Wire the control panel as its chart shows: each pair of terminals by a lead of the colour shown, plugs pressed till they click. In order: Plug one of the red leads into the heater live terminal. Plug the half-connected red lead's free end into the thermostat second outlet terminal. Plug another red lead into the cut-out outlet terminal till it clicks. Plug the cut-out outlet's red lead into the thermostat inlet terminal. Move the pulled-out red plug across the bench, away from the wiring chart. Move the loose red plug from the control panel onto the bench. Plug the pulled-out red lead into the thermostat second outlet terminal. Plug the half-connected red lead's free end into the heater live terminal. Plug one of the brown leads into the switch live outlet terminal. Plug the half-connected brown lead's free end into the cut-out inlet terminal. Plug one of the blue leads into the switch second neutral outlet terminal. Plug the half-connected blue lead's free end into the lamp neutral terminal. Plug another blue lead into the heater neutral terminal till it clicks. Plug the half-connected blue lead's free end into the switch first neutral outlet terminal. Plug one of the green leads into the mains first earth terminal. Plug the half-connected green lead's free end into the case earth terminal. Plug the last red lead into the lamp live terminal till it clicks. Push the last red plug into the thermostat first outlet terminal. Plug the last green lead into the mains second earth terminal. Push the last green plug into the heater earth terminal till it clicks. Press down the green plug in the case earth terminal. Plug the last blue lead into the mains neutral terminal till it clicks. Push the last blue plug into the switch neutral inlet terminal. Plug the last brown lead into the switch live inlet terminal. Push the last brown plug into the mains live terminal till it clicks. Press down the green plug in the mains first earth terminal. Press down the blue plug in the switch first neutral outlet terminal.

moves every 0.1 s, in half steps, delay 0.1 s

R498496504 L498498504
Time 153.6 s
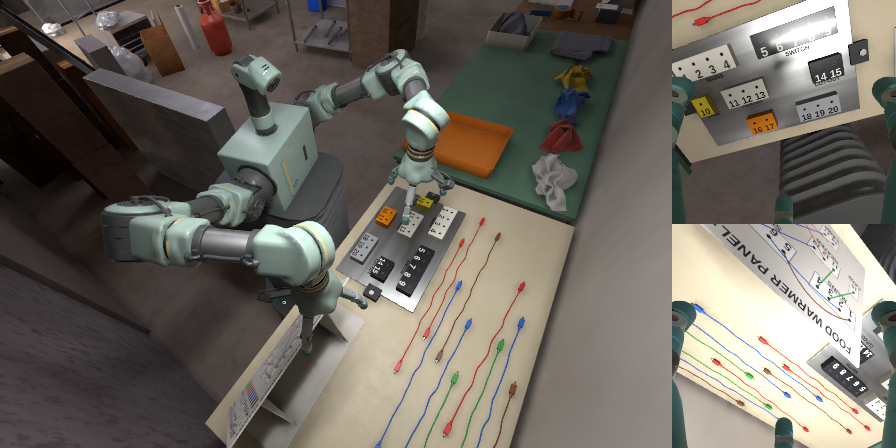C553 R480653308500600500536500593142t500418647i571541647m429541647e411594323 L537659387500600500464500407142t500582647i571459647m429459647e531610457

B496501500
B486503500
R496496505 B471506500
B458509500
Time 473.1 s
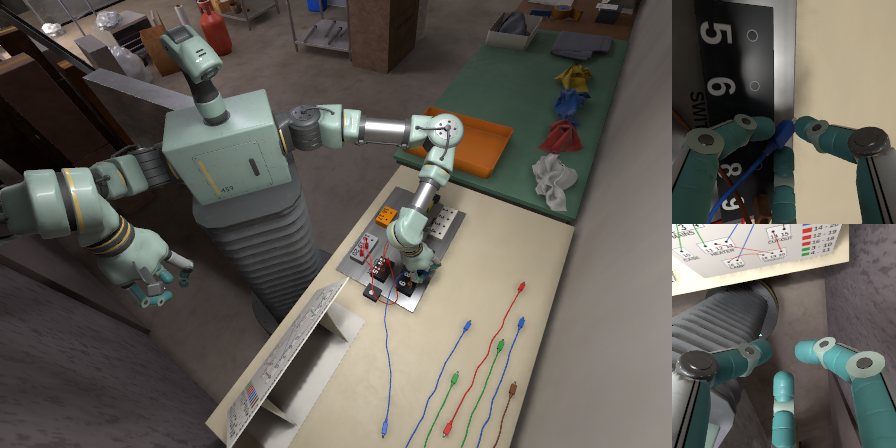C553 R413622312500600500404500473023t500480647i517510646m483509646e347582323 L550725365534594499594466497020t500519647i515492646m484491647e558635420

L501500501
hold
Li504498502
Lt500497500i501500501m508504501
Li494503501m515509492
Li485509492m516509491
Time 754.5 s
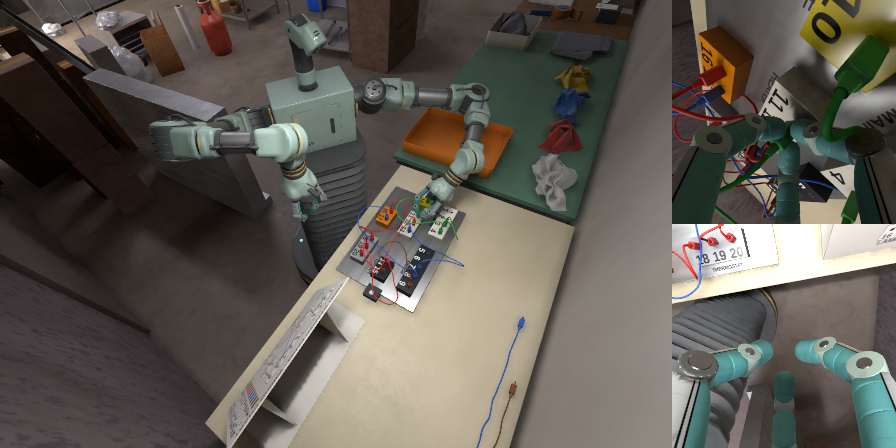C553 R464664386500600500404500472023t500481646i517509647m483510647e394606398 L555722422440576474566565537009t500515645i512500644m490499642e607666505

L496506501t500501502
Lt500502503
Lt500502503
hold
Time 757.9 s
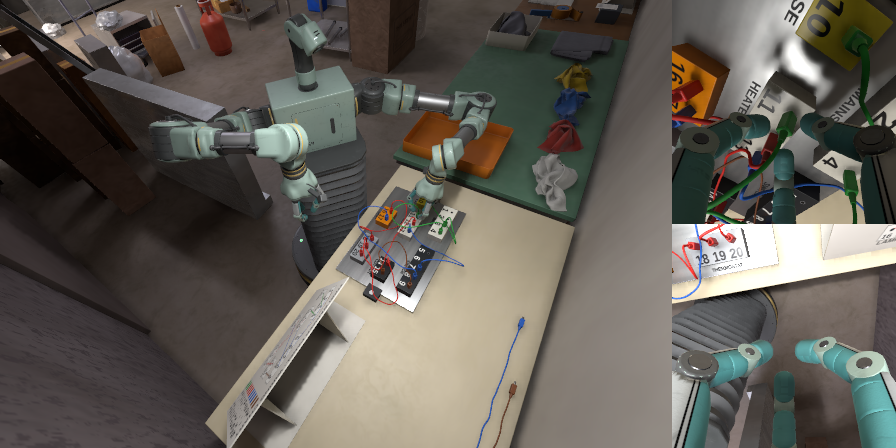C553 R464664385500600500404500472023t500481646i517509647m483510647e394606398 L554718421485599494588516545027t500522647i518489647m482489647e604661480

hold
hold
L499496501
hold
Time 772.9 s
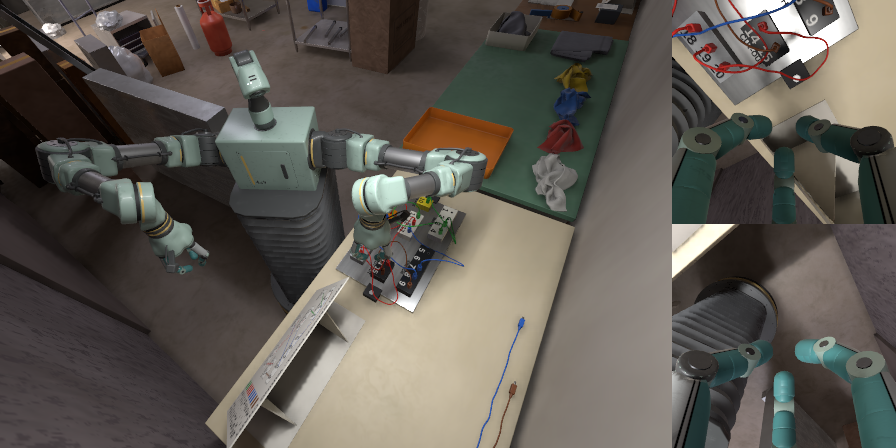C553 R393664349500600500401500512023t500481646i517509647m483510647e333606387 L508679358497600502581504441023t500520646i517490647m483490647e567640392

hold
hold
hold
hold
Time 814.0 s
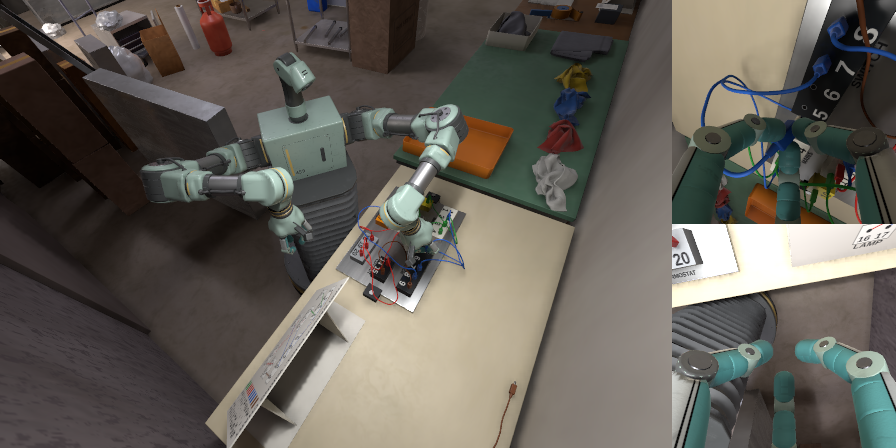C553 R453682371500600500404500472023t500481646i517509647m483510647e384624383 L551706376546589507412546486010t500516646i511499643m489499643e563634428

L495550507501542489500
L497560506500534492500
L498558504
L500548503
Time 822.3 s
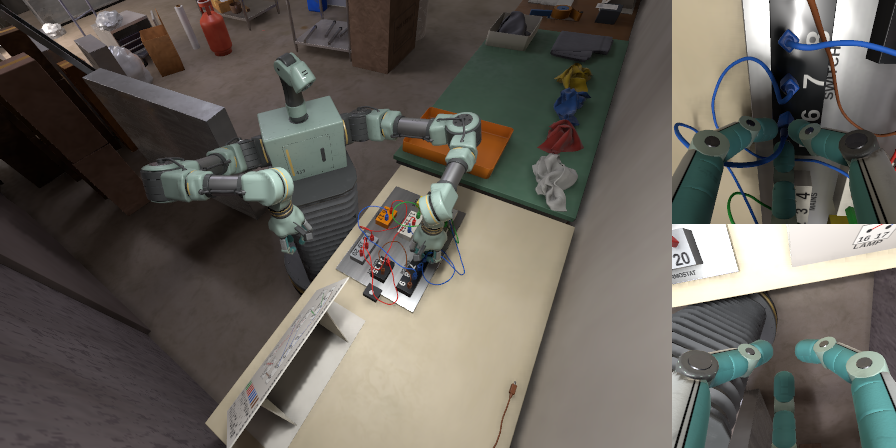C553 R453682371500600500404500472023t500481646i517509647m483510647e383624383 L552717376503600499400503506008t500512647i511494647m490494647e580649440

L496498504
Lt500501501i501499501m499500501
L496500504t500495498i494503497m506504497
Lt500500501i499500500m500499500
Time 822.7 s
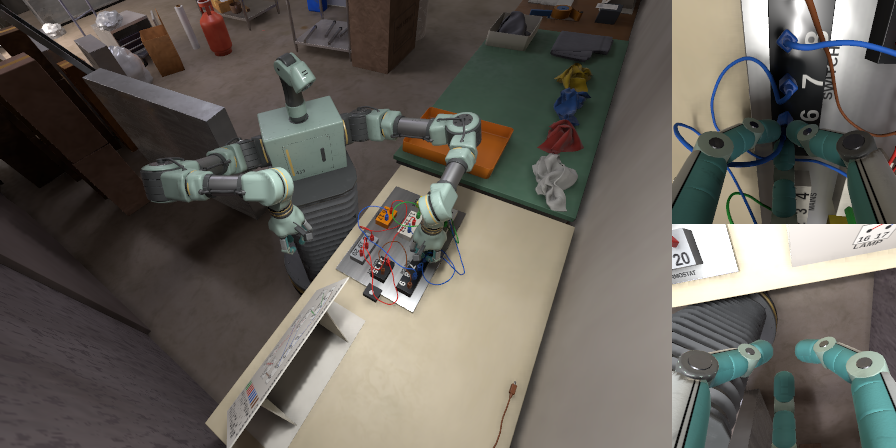C553 R453682371500600500404500472023t500481646i517509647m483510647e383624383 L552717376503600499400503506006t500511646i510494647m491495647e580649440

Lt500501500m499499500
Lt500502501i501500501
L499498501t500501500
hold
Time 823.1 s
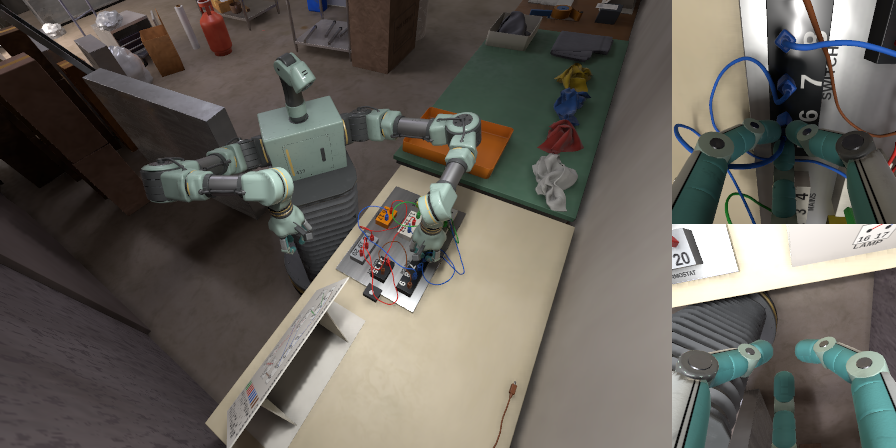C553 R453682371500600500404500472023t500481646i517509647m483510647e383624383 L552718376503600499400503506006t500511647i510494647m491495646e580650440

hold
hold
hold
L499496501
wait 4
L499500501
L499504501
L497512503
L497518503
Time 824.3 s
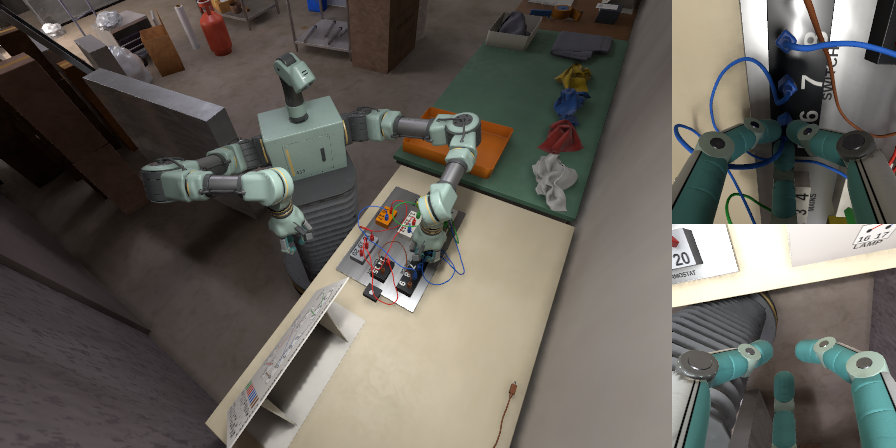C553 R453682371500600500404500472023t500481646i517509647m483510647e383624383 L552718376503600499400503506006t500511647i510494647m491495646e580650440

L498524504
L500530503i499500499
L500530503m499500502
hold
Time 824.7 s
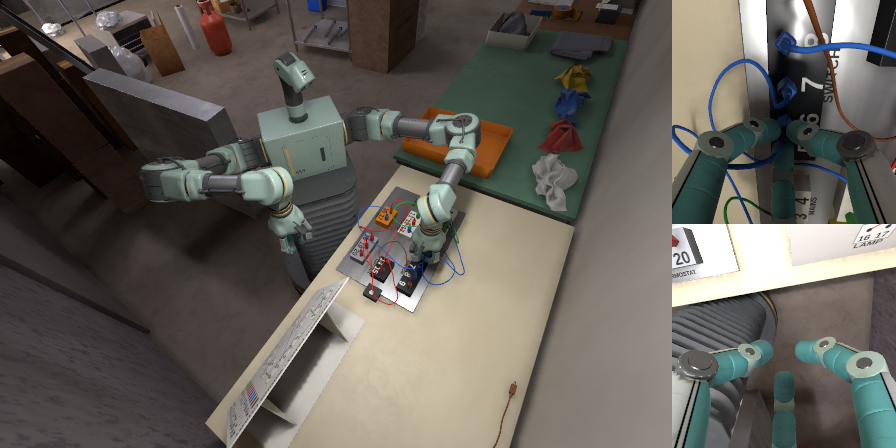C553 R453682371500600500404500472023t500481646i517509647m483510647e384624383 L552720376504600499400504506006t500511647i510495646m491494645e580651439

L500510503m499500502
L500502503t500499500
L499496501m498500503
L499492501i498500501
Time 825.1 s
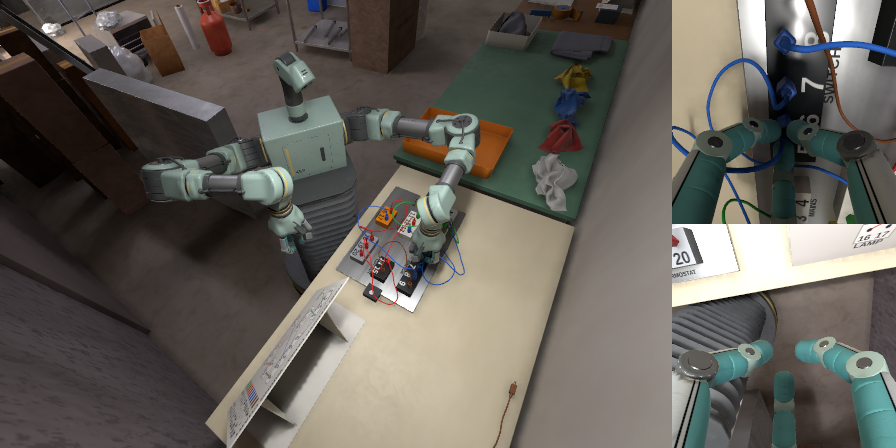C553 R453682371500600500404500472023t500481646i517509647m483510647e384624383 L552720376504600499400504506006t500511647i510495646m491495646e580651439

L499492501
Li499500500
hold
hold
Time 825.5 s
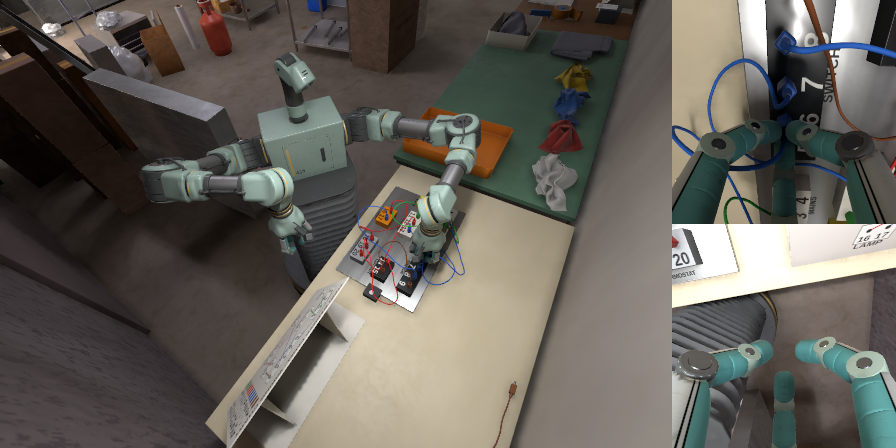C553 R453682371500600500404500472023t500481646i517509647m483510647e383624383 L552719376504600500400504506006t500511647i509494647m490495648e580650439

Lt500507500i507496500m493496500
Lt500510500i509495500m489493499
Lt500509500m491494499
Lm496497499
Lm500500499
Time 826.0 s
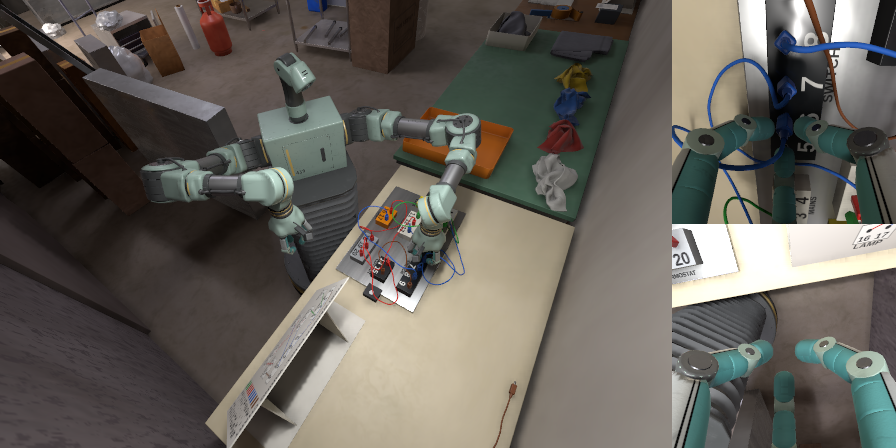C553 R453682371500600500404500472023t500481646i517509647m483510647e383624383 L552719376503600499400503506023t500519647i516490647m482490647e580650440

hold
L499488501
L499470501
L497446503500498500500
L497424503500492500500
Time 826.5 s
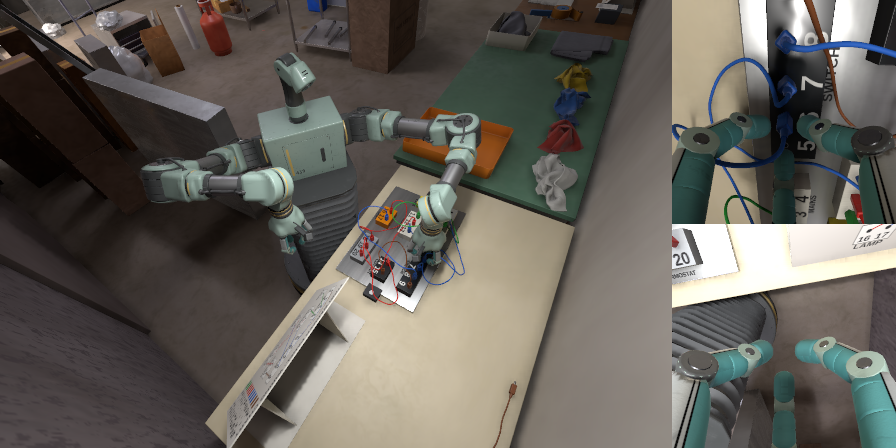C553 R453682371500600500404500472023t500481646i517509647m483510647e383624383 L552717376503600499400504506026t500521647i518489647m481489646e580648440

L501416507500482500500
L512426513500468500500
L523444520500458500500
L533460527501450501500
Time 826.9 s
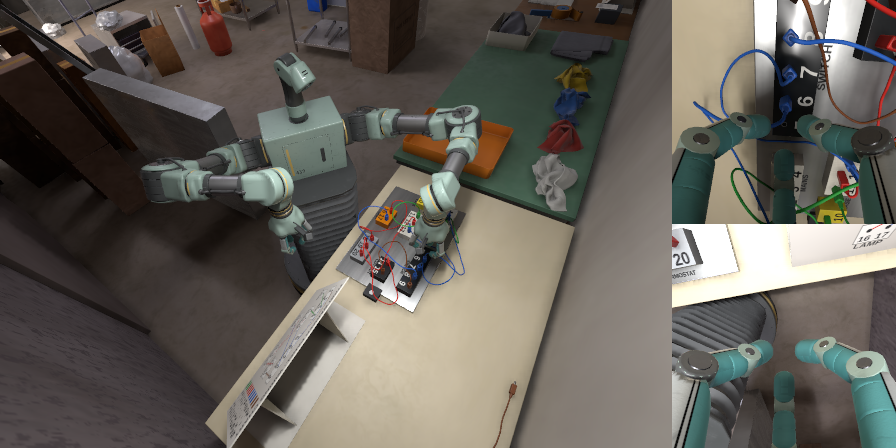C553 R453682371500600500404500472023t500481646i517509647m483510647e383624383 L552706377503600500400503498026t500521647i518489647m481489646e579644441

L538470530501448501500
L541474533500448500500
L544478533500448500500
L542480535500448500500
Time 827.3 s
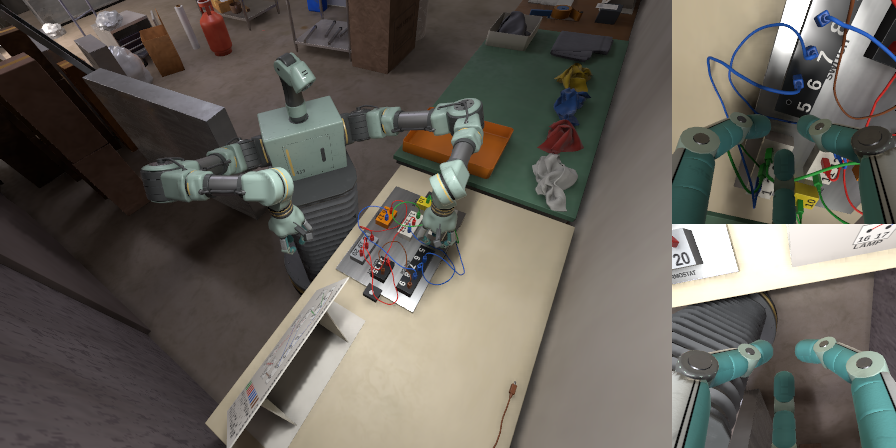C553 R453682371500600500404500472023t500481646i517509647m483510647e383624383 L559701381503600501405503468026t500521647i518489647m481489646e582642448

L542482535500448500500
L542484535500448500500
L542484535500448500500
L542484535500448500500
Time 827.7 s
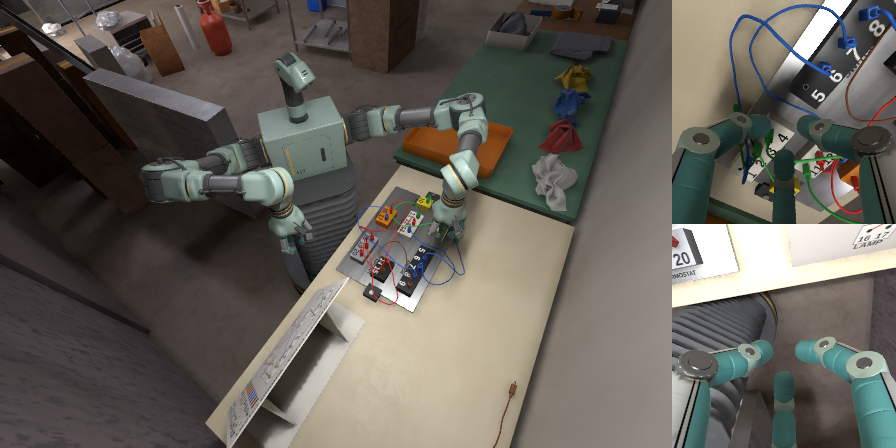C553 R453682371500600500404500472023t500481646i517509647m483510647e383624383 L565699386502600501416502446026t500521647i518489647m481489646e585642453

L544484533500448500500
L544486533500450500500
L542484535500450500500
L542484535500448500500
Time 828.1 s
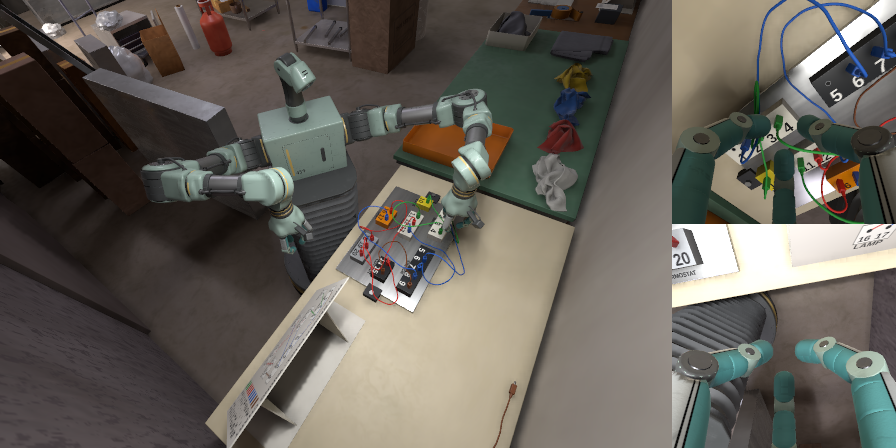C553 R453682371500600500404500472023t500481646i517509647m483510647e383624383 L573696392501600502437502422026t500521647i518489647m481489646e588643460

L542484535500448500500
L542486535499448499500
L542486535499448499500
L542486535499448499500
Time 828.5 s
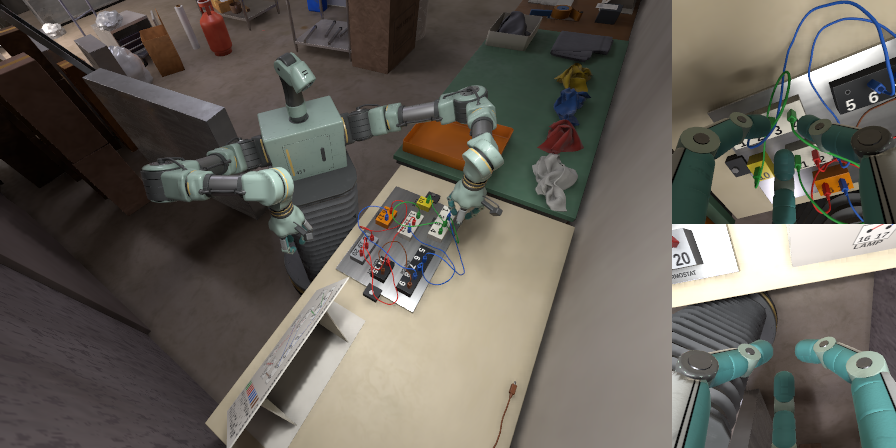C553 R453682371500600500404500472023t500481646i517509647m483510647e383624383 L579695396500600502459502409026t500521647i518489647m481489646e590643465

L542484535500448500500
L542484535500448500500
L542484535500448500500
L542486535500450500500
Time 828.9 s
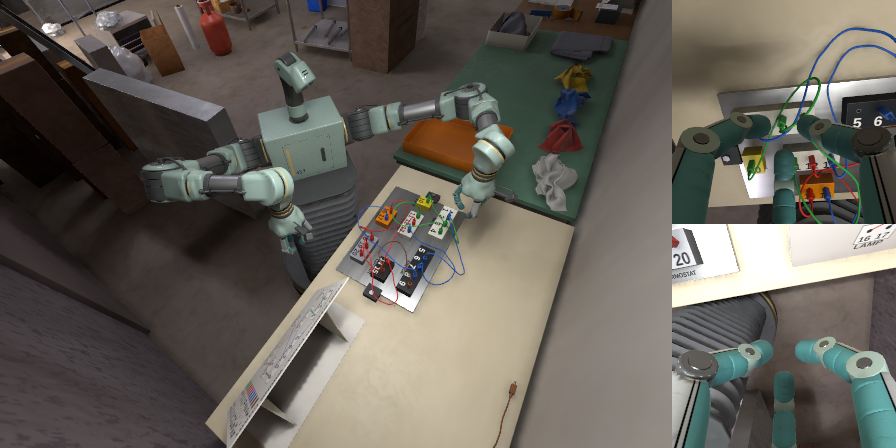C553 R453682371500600500404500472023t500481646i517509647m483510647e383624383 L587692402500600501489501401026t500521647i518489647m481489646e592645472

L542484535500450500500
L544484533499448499500
L542484535499448499500
L542486535499448499500
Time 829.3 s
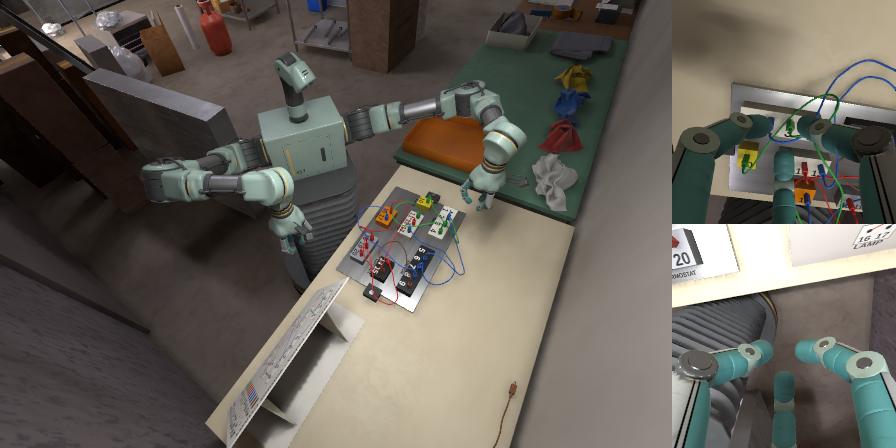C553 R453682371500600500404500472023t500481646i517509647m483510647e383624383 L593691406500600501514501401026t500521647i518489647m481489646e593646475

L542484535500448500500
L542484535500448500500
L542484535500448500500
L542484535500450497500
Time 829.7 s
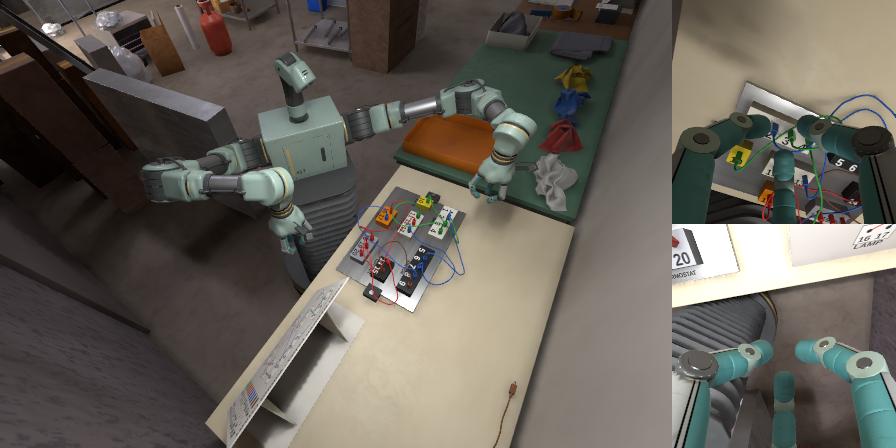C553 R453682371500600500404500472023t500481646i517509647m483510647e383624383 L601689412499600500544500410026t500521647i518489647m481489646e594647481

L542486535500450497500
L544486536501450499500
L541484533500454500500
L537486532500464500500
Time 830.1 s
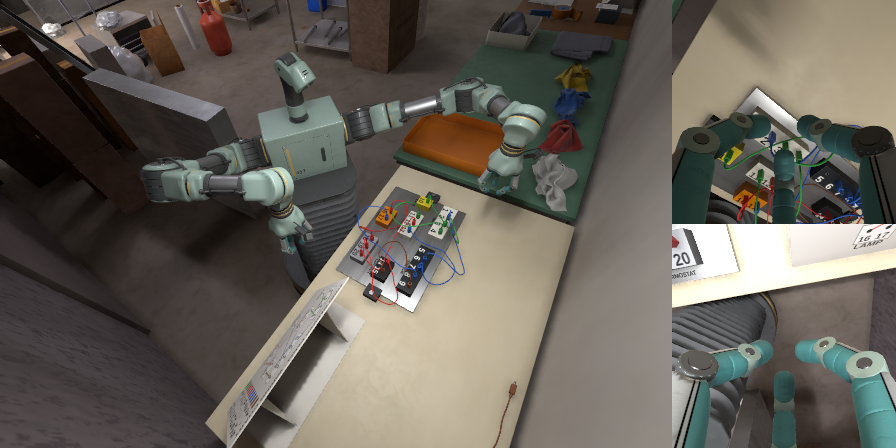C553 R453682371500600500404500472023t500481646i517509647m483510647e383624383 L609687418500600500567500426026t500521647i518489647m481489646e594648484

L527488524500478500500
hold
hold
L500496503
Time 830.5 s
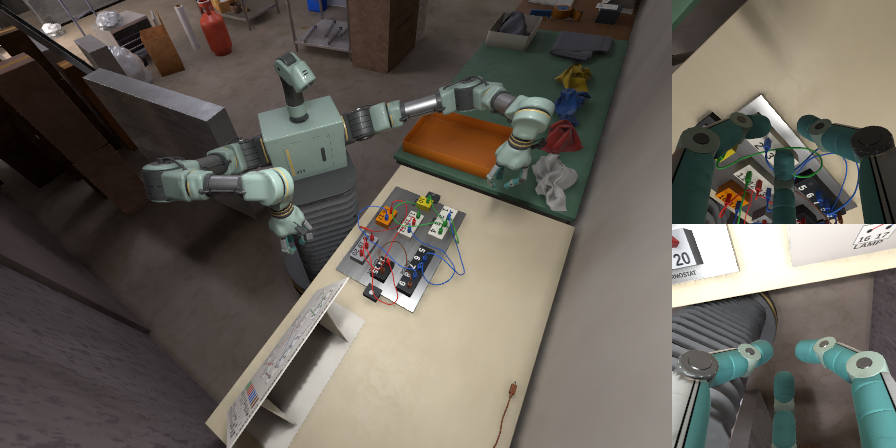C553 R453682371500600500404500472023t500481646i517509647m483510647e383624383 L613686421500600500576500435026t500521647i518489647m481489646e594648486

hold
hold
B500500499
B504497491
B510491476
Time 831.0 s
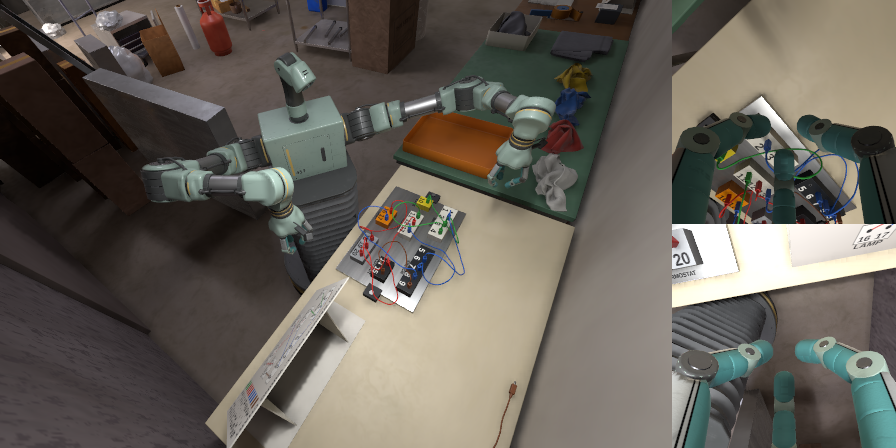C553 R453682371500600500404500472023t500481646i517509647m483510647e383624383 L613686421500600500576500435026t500521647i518489647m481489646e594648486

B517484458
B522478443
B526473433
B528472429
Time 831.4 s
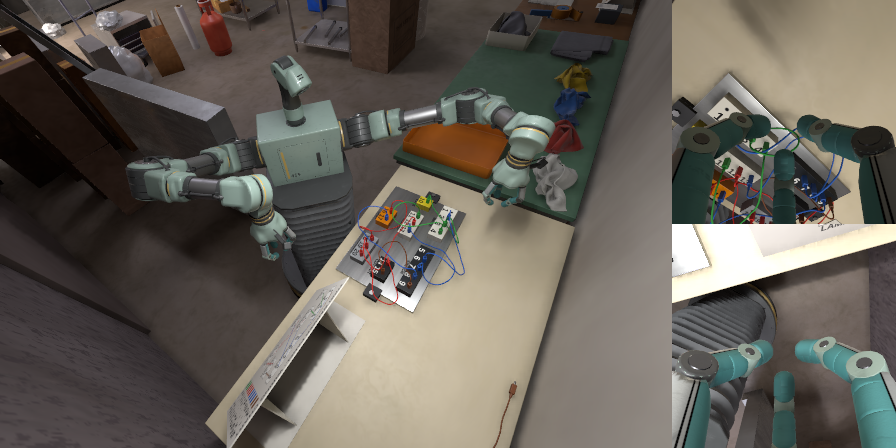C553 R438682364500600500402500482023t500481646i517509647m483510647e369624384 L602686397499600500569500428026t500521647i518489647m481489646e590647463

B527473431
B524475437
B520480448
B514486464
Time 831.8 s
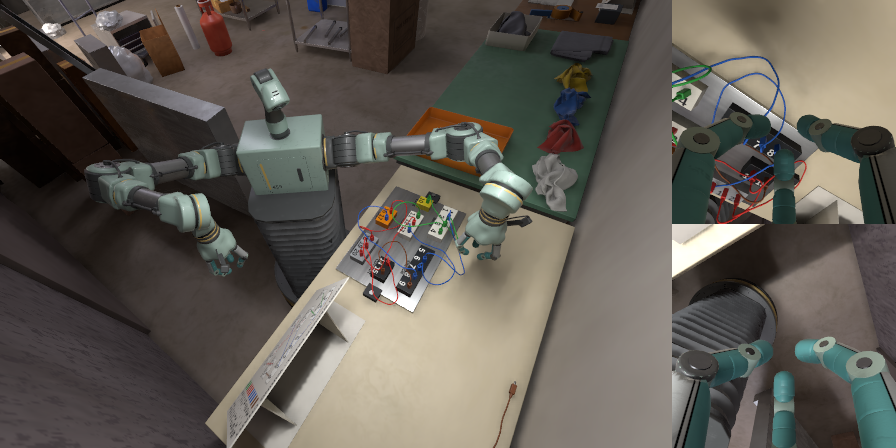C553 R406683355500600500400500502023t500481646i517509647m483510647e343624388 L574686356500600501554501416026t500521647i518489647m481489646e575648424

B507493482
B506498488
B512502480
B522503463
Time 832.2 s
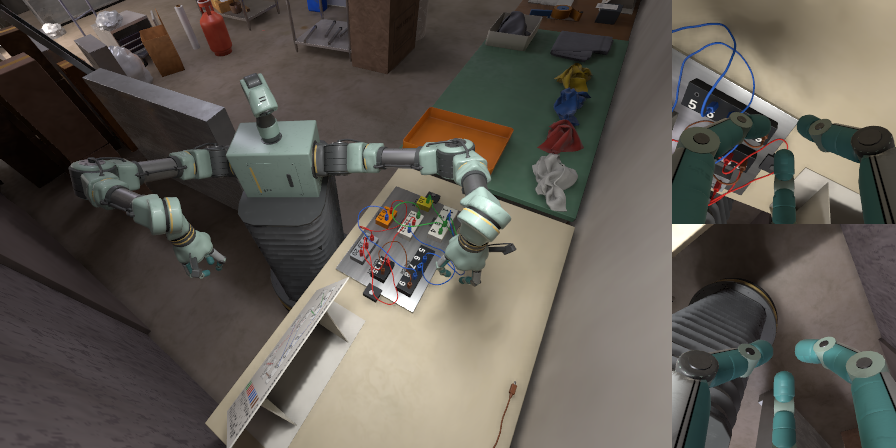C553 R394682355500600500400500510023t500481646i517509647m483510647e333624391 L561685342500600500547500412026t500521647i518489647m481489646e568648406

B532503447
L490500489501500498500 B539503435
B543503429
B543503429
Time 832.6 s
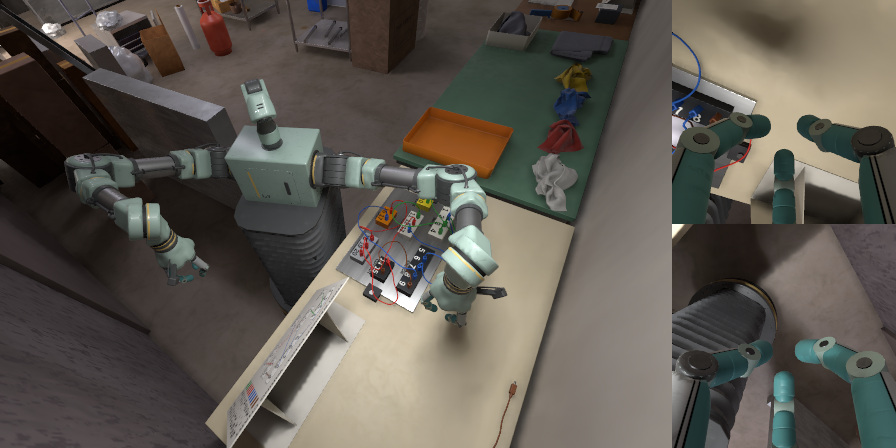C553 R381682349500600500403500523023t500481646i517509647m483510647e326624393 L545686314500600500535500406026t500521647i518489647m481489646e559647379

B540503434
B533503443
B525502456
B516501473
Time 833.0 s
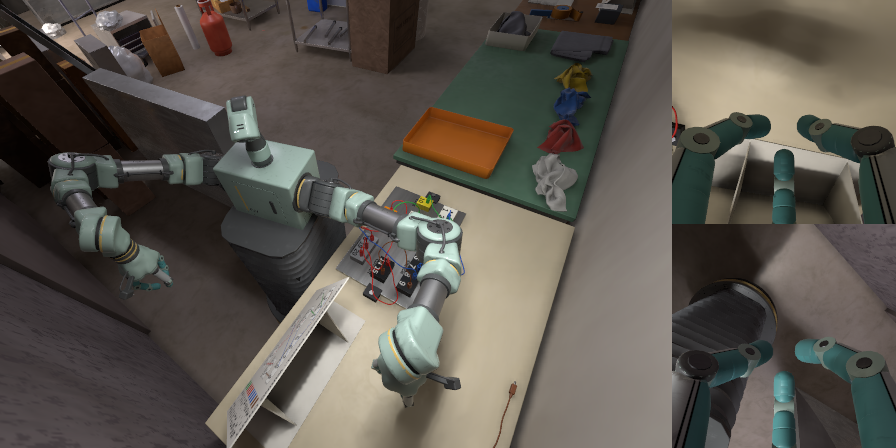C553 R360682344500600500409500541023t500481646i517509647m483510647e314624399 L515686280500600500517500401026t500521647i518489647m481489646e542648342

L501494506
hold
hold
hold
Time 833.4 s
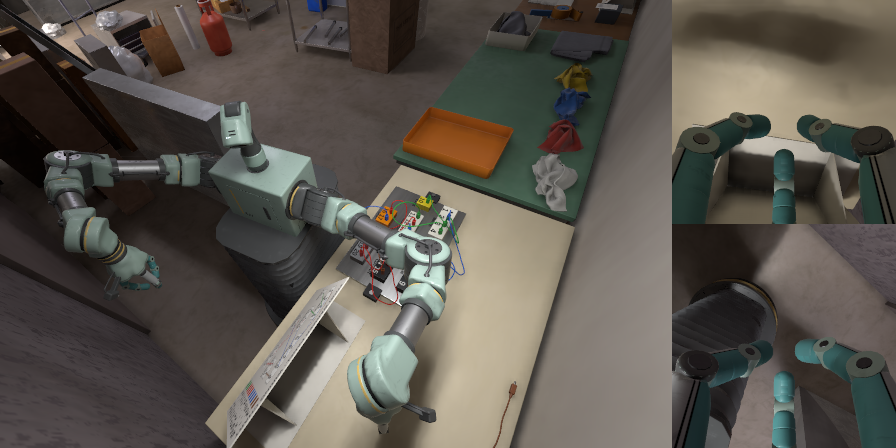C553 R354682345500600500411500545023t500481646i517509647m483510647e311624401 L506685273500600500512500401026t500521647i518489647m481489646e537648333

hold
hold
hold
hold
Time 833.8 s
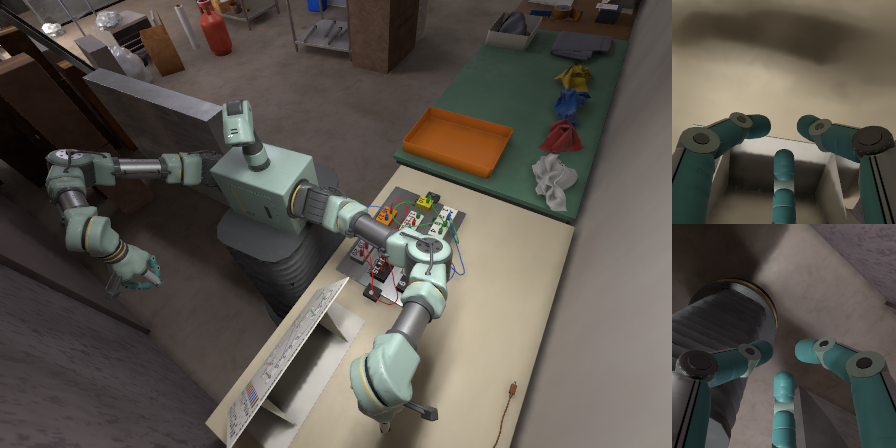C553 R354682344500600500411500545023t500481646i517509647m483510647e312624401 L506686272500600500512500401026t500521647i518489647m481489646e536648333

hold
hold
hold
hold
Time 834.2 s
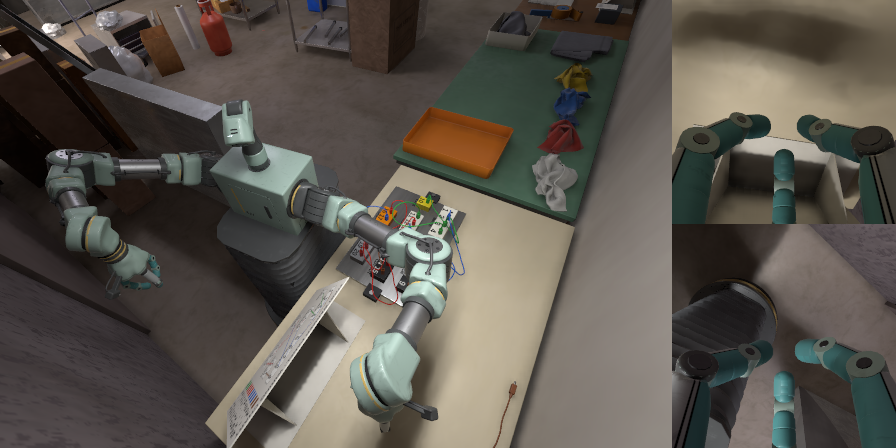C553 R355682344500600500411500545023t500481646i517509647m483510647e312624401 L506686273500600500512500401026t500521647i518489647m481489646e536648333

L510510497500488496500
L523522492501476492500
L537538485503464488500
L548546482503456486500
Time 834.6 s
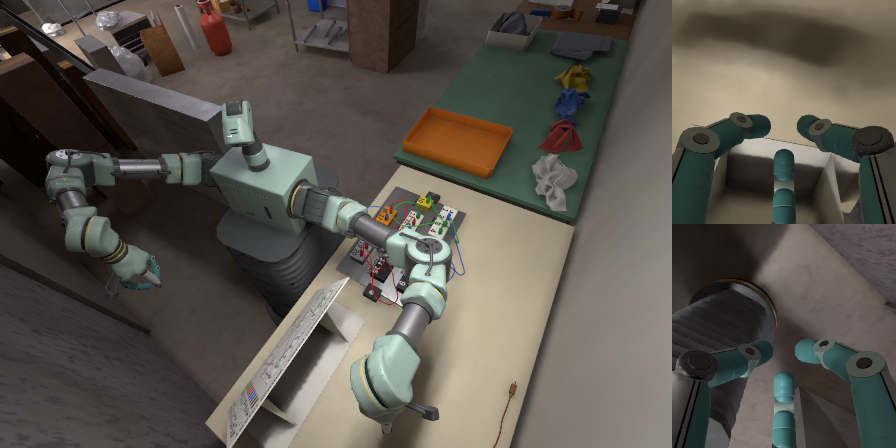C553 R354682344500600500411500545023t500481646i517509647m483510647e312624401 L508688272502600500519500402026t500521647i518489647m481489646e536649332

L552552482501452484500
L556552485500452482500
L557552487500452482500
L559550489500452482500
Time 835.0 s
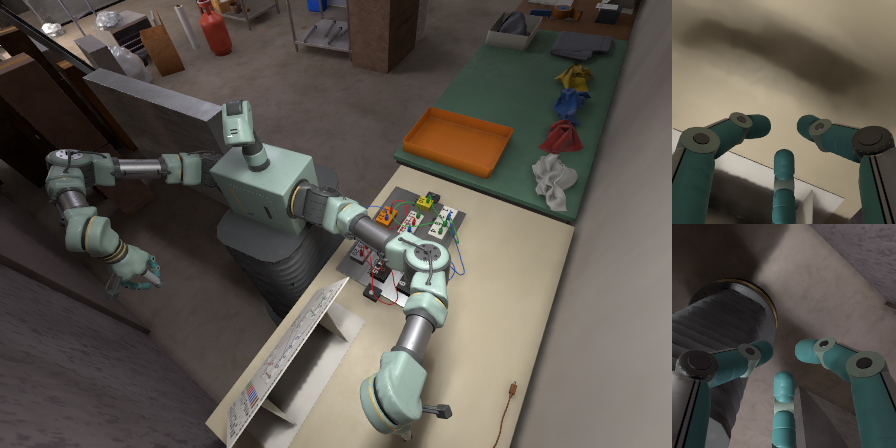C553 R354682344500600500411500545023t500481646i517509647m483510647e312624401 L515695269509600503540499408026t500521647i518489647m481489646e536651331

L561550491498452480500
L563550494498452478500
L565550496496452478500
L566548498496452478500
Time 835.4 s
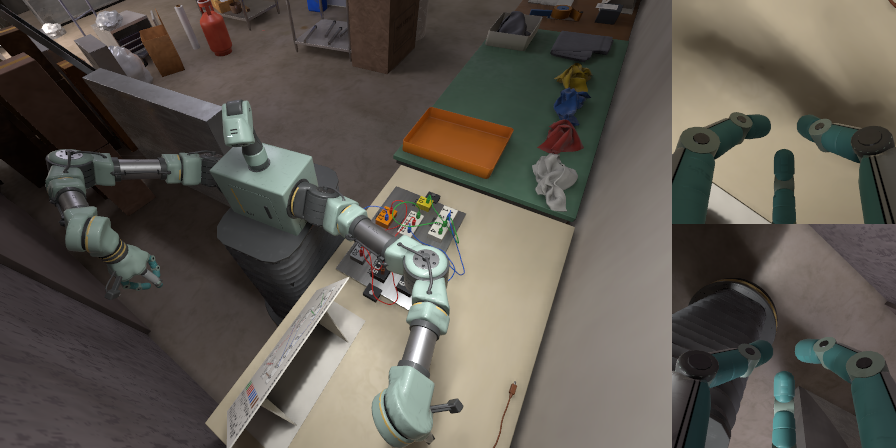C553 R354682344500600500411500545023t500481646i517509647m483510647e312624401 L525704267518598506562494422026t500521647i518489647m481489646e536654330

L568546500494454475500
L570544504494454475500
L570542506494456473500
L572540508492456473500
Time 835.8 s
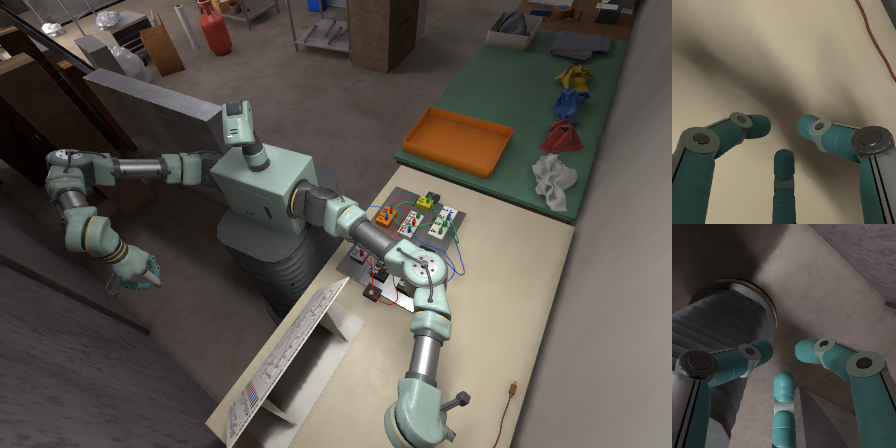C553 R354682344500600500411500545023t500481646i517509647m483510647e312624401 L538713266529595511580482443026t500521647i518489647m481489646e536659329

L573538511492456473500
L575536513491456471500
L575534515491458471500
L575532517489458469500
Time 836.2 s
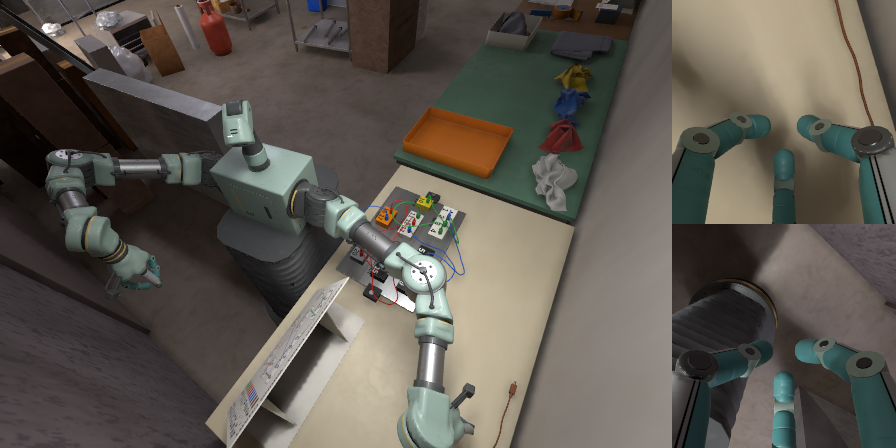C553 R354682344500600500411500545023t500481646i517509647m483510647e312624401 L548719267538591515587469462026t500521647i518489647m481489646e535661328

L577528519489460469500
L578526521487462467500
L578522523487462467500
L578520525485464465500
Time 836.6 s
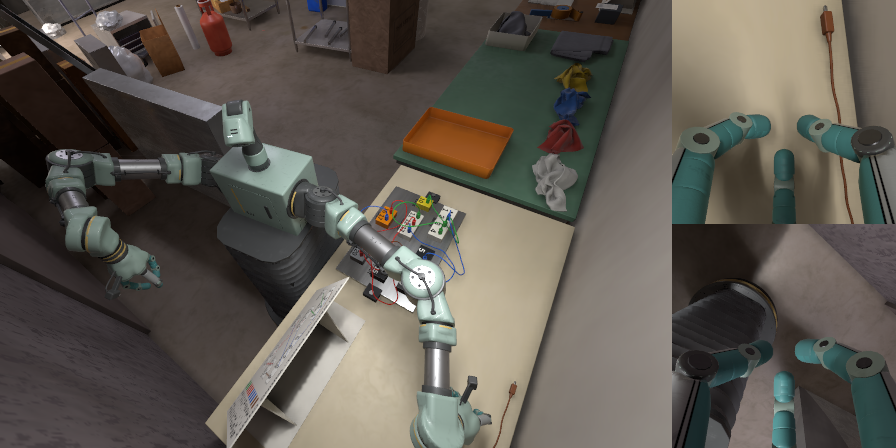C553 R354682344500600500411500545023t500481646i517509647m483510647e312624401 L562724270551584521586451487026t500521647i518489647m481489646e536666328

L578516527485464465500
L580514527483466462500
L580510529483468462500
L576506529483470464500
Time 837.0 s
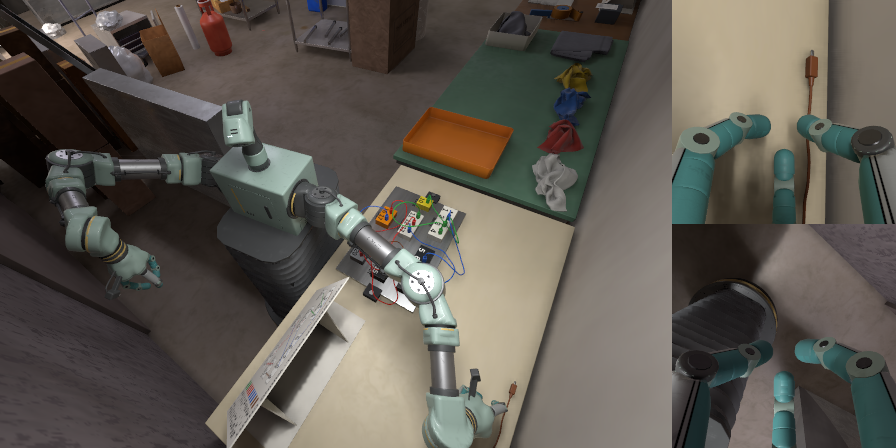C553 R354682344500600500411500545023t500481646i517509647m483510647e312624401 L574727273560576525577437505026t500521647i518489647m481489646e536668328

L566502528485474469500
L552500523488480475500
L533498517491488483500
L515496509
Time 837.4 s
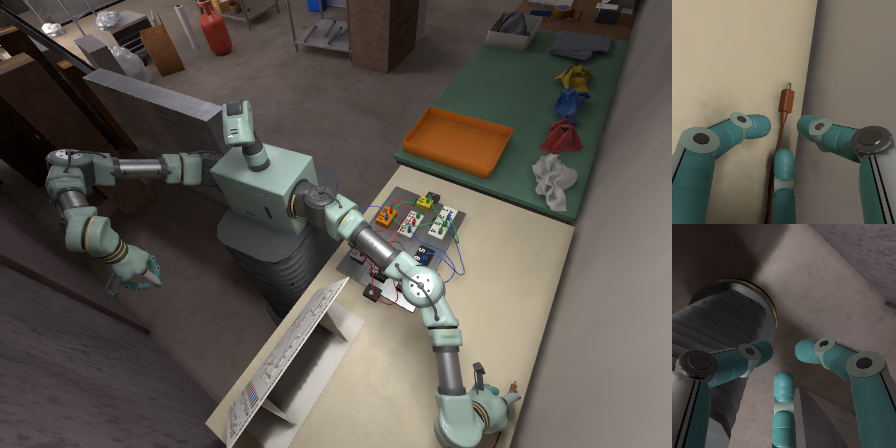C553 R354682344500600500411500545023t500481646i517509647m483510647e311624401 L585728277569567529563425522026t500521647i518489647m481489646e536671328

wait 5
L498496504
hold
hold
L507500511
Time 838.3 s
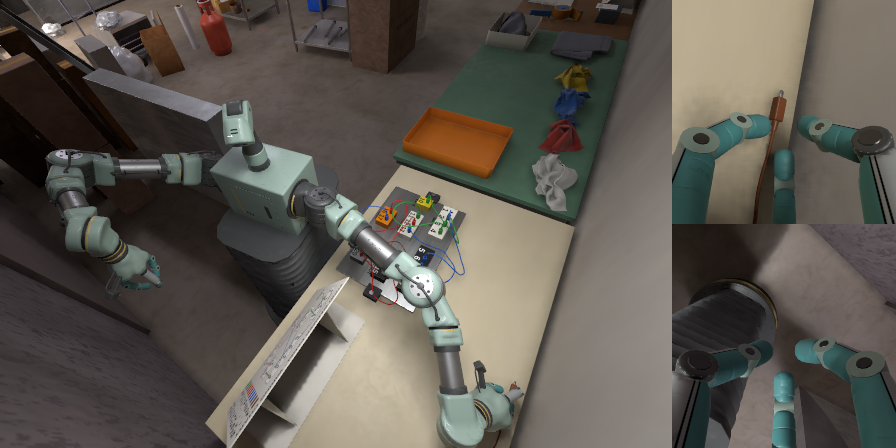C553 R354682344500600500411500545023t500481646i517509647m483510647e311624401 L587728278571564529560423524026t500521647i518489647m481489646e537672329

L519504516500498500500
L530508523498496502500
L534510525
L532510523
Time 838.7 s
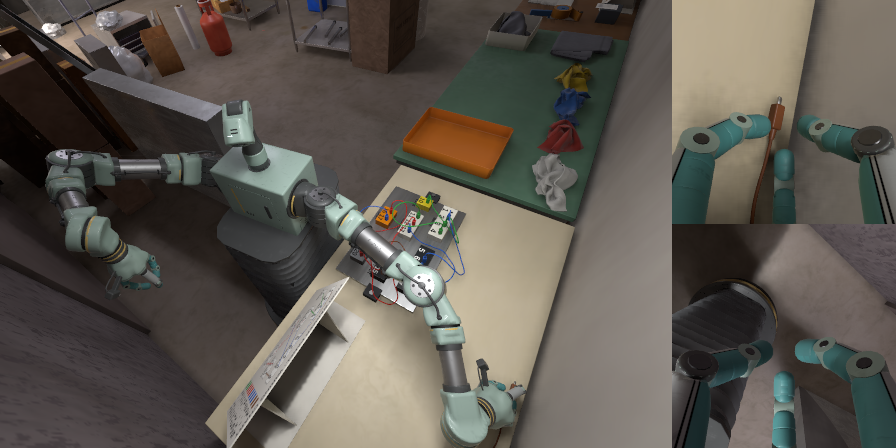C553 R354682344500600500411500545023t500481646i517509647m483510647e311624401 L590730280570565530560424525026t500521647i518489647m481489646e537672329

L524508518
L515504513
hold
hold
